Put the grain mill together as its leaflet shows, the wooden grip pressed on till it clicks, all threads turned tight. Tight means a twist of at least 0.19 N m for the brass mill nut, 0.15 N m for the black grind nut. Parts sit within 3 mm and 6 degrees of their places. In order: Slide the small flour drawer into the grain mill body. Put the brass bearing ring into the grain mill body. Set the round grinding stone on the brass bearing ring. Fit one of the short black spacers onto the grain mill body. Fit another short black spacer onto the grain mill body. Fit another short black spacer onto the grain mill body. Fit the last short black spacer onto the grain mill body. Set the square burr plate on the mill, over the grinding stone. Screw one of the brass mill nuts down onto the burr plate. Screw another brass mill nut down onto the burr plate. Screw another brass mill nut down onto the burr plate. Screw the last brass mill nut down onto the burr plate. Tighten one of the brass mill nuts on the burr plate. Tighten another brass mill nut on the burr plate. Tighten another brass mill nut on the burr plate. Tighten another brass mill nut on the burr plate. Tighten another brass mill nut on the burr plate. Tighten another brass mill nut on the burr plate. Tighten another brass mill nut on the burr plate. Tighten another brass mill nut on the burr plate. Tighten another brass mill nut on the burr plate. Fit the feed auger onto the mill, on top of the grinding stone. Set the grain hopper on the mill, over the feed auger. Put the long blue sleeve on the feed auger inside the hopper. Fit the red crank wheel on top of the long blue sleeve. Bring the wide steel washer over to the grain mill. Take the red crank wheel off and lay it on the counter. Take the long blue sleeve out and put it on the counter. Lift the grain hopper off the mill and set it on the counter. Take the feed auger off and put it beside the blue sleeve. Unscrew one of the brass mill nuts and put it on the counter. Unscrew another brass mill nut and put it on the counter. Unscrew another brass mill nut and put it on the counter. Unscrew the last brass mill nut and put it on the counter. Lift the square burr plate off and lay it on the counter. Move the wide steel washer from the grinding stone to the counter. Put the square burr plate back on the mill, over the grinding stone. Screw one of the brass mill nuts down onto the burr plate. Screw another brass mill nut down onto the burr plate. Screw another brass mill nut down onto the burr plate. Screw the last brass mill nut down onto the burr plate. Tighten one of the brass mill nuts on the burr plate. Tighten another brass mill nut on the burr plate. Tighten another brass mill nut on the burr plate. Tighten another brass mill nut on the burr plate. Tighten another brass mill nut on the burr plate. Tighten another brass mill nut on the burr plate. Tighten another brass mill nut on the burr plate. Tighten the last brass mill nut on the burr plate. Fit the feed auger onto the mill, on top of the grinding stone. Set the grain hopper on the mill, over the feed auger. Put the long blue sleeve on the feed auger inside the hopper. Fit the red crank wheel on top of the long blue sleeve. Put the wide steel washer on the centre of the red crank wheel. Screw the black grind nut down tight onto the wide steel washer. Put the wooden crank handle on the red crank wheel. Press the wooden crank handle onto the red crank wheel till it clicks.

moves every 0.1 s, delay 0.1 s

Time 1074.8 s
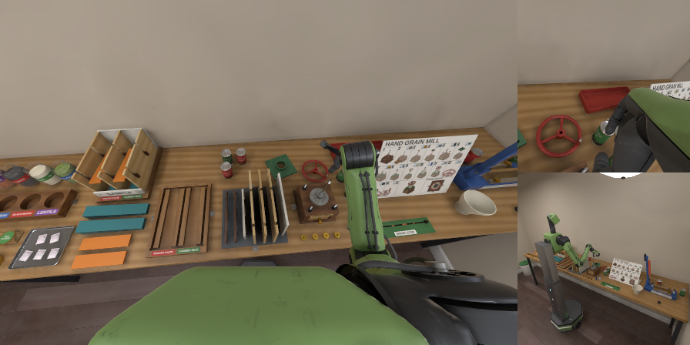C558 R575633337493599507568500573013t517527605i518566606m506543572r490541565e578627257 E500558

R502517466496497496500i499506502
R501537480497494498500
R500549494499492499500
R500553500499491500500
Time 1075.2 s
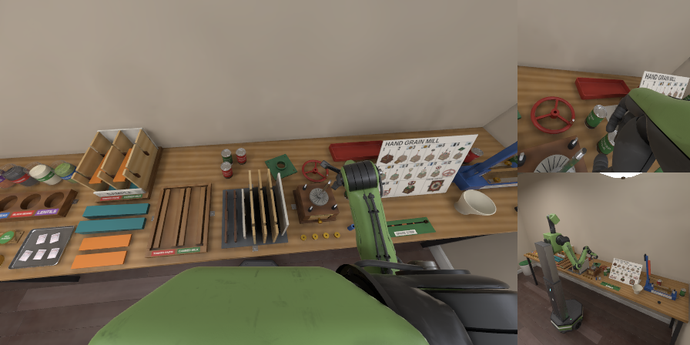C558 R576642328496600504563500577020t517523606i517571608m506544574r490540566e581628246 E500558

R499550500500492500500
R499542499500493500500
R499532499501494500500
R500517500
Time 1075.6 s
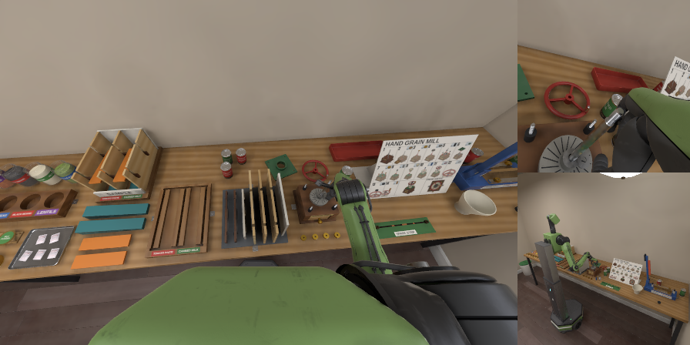C558 R576663328496600503553500585020t517523606i517572608m506544574r490540566e578629234 E500558

R500506500
hold
hold
R499513500500498500500
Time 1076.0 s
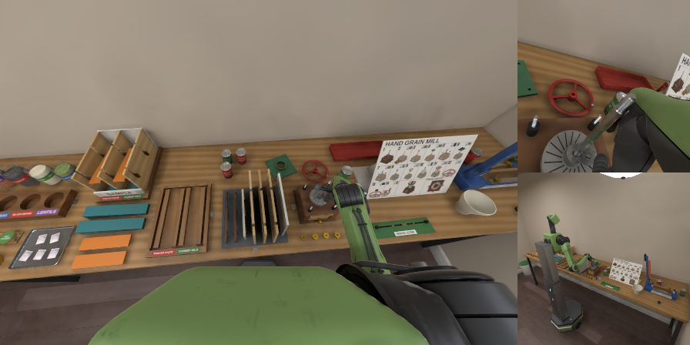C558 R576665328495600503553500585020t517523606i517572608m506544574r490540566e578629233 E500558

R499527500500496500500
R500530500500496500500
R500523500500496500500
R500513500
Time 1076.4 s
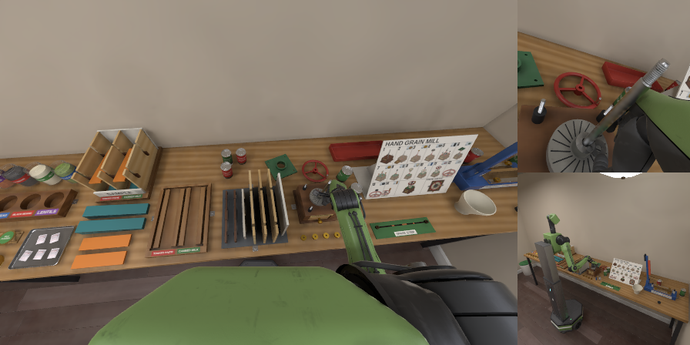C558 R576674328495600503548500588020t517523606i517572608m506544574r490540566e576630231 E500558

R500505500
hold
hold
R499500500
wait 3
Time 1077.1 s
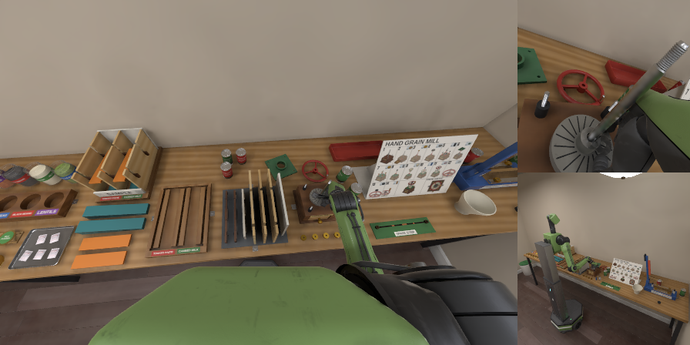C558 R576677328495600503547500588020t517523606i517572607m506544574r490540566e575630231 E500558

R500499500
hold
R500500500
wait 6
R499501500
hold
R500500500
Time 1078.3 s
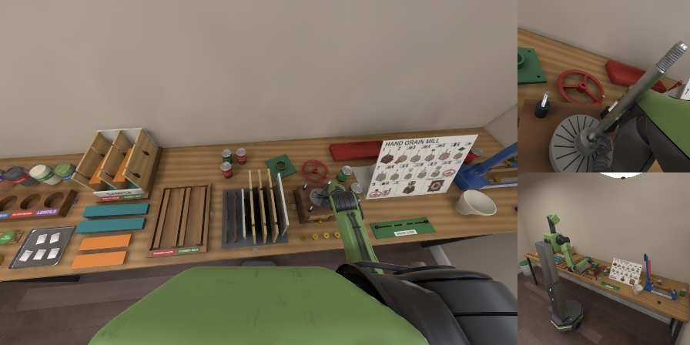C558 R576677328495600503547500588020t517523606i517572607m506544574r490540566e575630231 E500558

hold
hold
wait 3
R499501500
hold
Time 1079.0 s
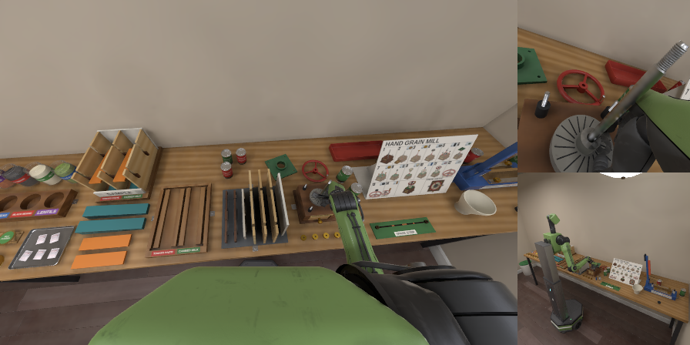C558 R576677328495600503547500588020t517523606i517571607m506544574r490540566e575630231 E500558

Ri500500501
hold
hold
hold
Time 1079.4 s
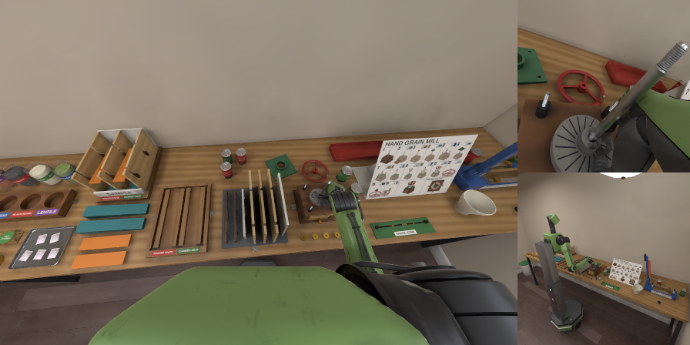C558 R576677328495600503547500588020t517523606i517572608m506544574r490540566e575630231 E500558

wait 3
Rt501505500i501495500
hold
R500500500i500495500
Rt500502500i500495500
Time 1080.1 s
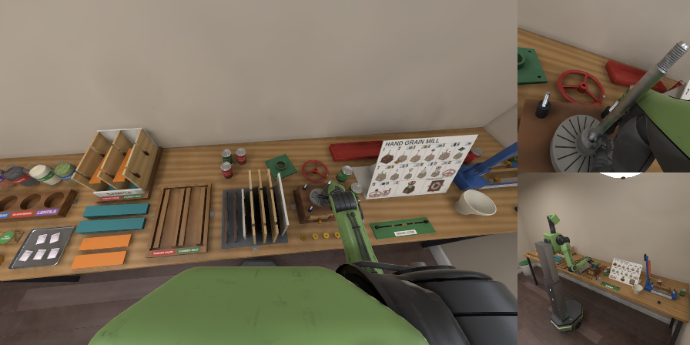C558 R576677328495600503547500588014t518526606i518568608m506544574r490540566e575630231 E500558

Ri501495500
R500501500t500501500
Rt500503500i500497500
Rt500504500
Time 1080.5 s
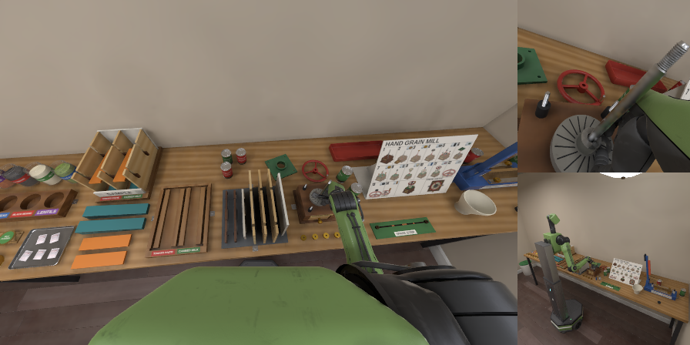C558 R576677328495600503547500588010t518528606i518563608m506543574r490540566e575630231 E500558

Rt500500499
Rt500501499i500497499m500500498r500501498
Rm500500497r500500497
Rt500503499i500496499m500500497r500500497
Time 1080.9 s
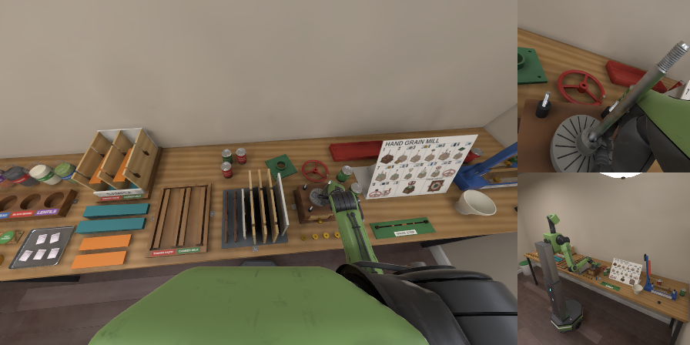C558 R576677328495600503547500588010t517528606i518563608m506543573r490540565e575630231 E500558

Rm500500497r500500497
Ri501496499m500500497
Rm500500497r500501498
hold
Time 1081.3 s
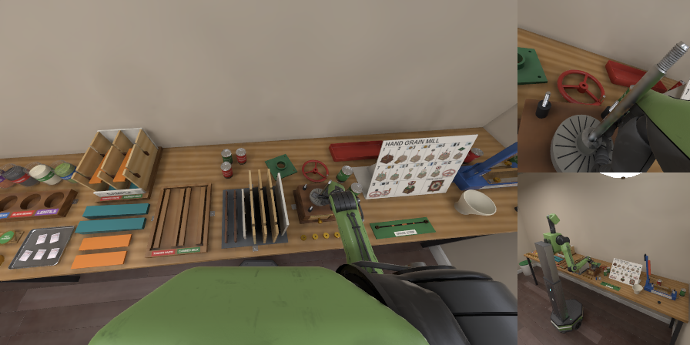C558 R576677328495600503547500588009t517529607i518563608m506544569r490540562e575630231 E500558

hold
hold
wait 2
R500499500
R500498500
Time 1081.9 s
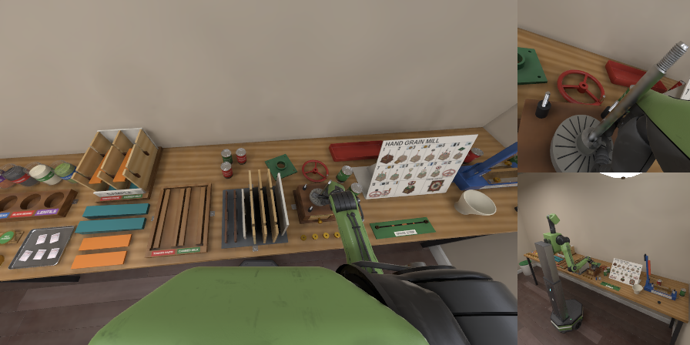C558 R576676328495600503547500588009t517529607i518563608m506544568r490541561e575630231 E500558

R499496500
R499493500
R499491500
R499489501500500499500
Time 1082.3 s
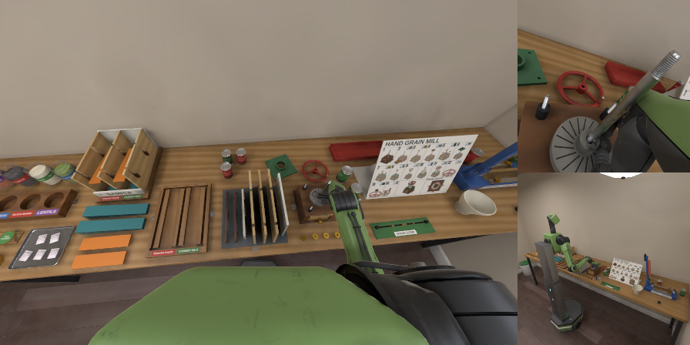C558 R575674328495600502547500588009t517529607i518563609m506544568r490541561e575630231 E500558

R499488501
R499487501t500503499r500500499
R499492500t500502501i499502501m500500506r500499505
R500497500t500501501i499502501
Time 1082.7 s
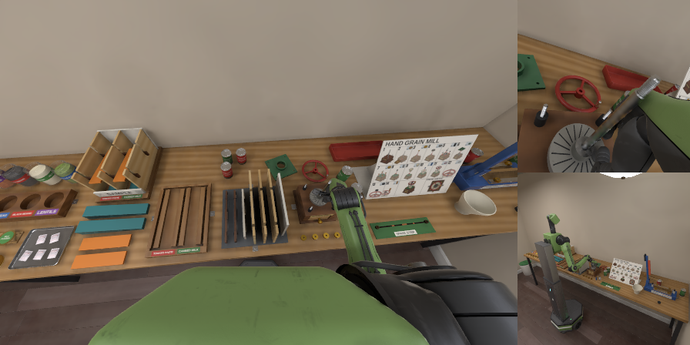C558 R575669328496600502547500588004t517532606i518560607m506543569r490541561e576630232 E500558

Rm500500503
Rm500500502
R500500500500500500500t500498500i500501500
Rt499490500i499510500
Ri499510499
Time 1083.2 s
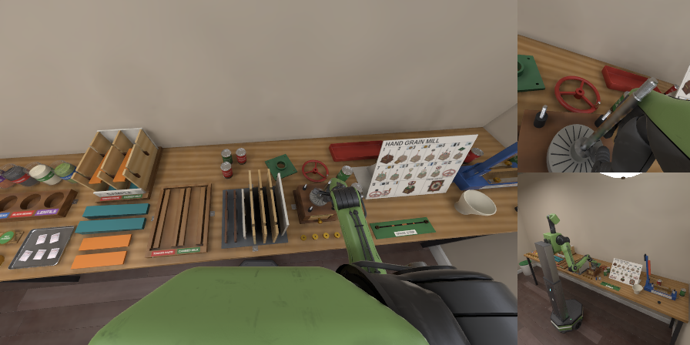C558 R575669328496600502547500588006t517531606i518562608m506543574r490540566e576630232 E500558

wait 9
R499500500
hold
hold
R502508500
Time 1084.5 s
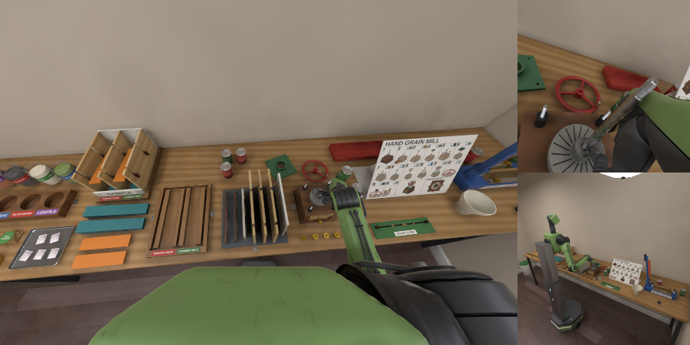C558 R575670328496600502547500588020t516523606i517572607m506543574r490540566e576630232 E500558

R503516501500501501500
R503519500500500501500
R501515500
R500509500500499500500
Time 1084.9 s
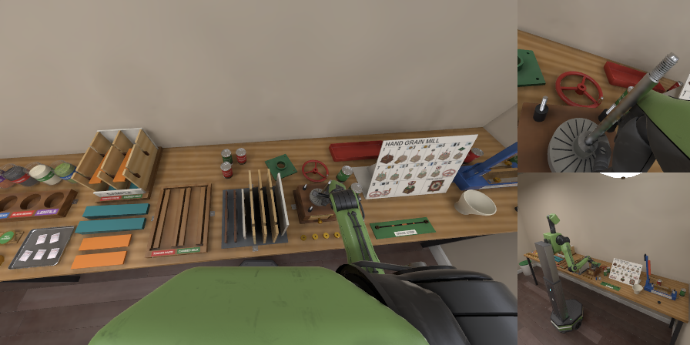C558 R576676328495600502547500588020t516523606i517572607m506543574r490540566e575630231 E500558

hold
hold
Ri500500501
Rt501499500
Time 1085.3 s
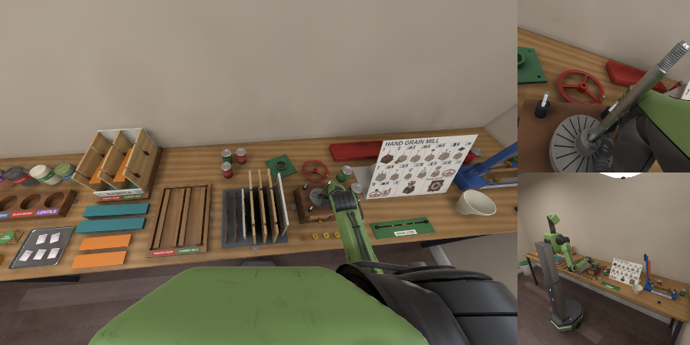C558 R576677328495600502547500588020t516523606i517572607m506543574r490540566e575630231 E500558

R500499500
R500497500
R501497498500501500500
R503499496
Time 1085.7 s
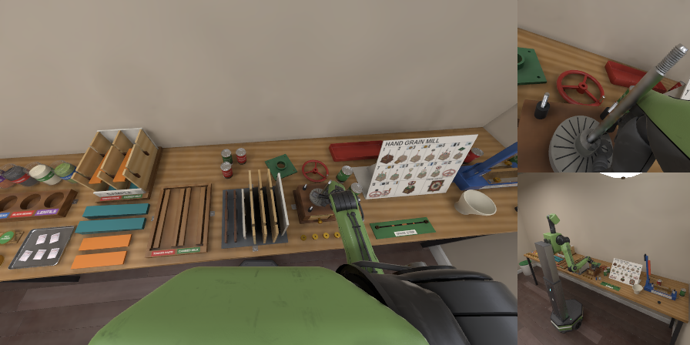C558 R576676328495600503547500588020t517522606i517572608m506543574r490540566e575630231 E500558

R503502496500501500500
R501503499
R500503500
hold
